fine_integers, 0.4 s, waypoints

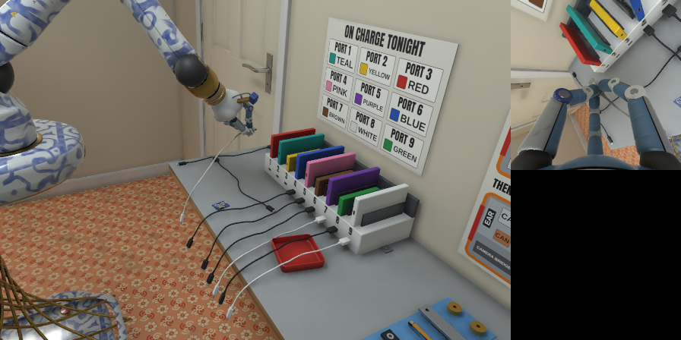R 648 -121 968, 68 16 -71, -70 -14 -70, 5, tips 0 -3 144, 13 6 146, -14 5 146. Base. Camera 201 -1005 1367, 42 77 -47, 89 -46 4
64840,-12052,96843,-19112,15479,-6218,512,0,-251,14372,1340,552,14597,-1384,492,14605,0,0,0

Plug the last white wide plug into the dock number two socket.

72509,-13696,95274,-18071,16918,-7039,0,0,-224,14282,429,323,14184,-284,392,14205,0,4,1
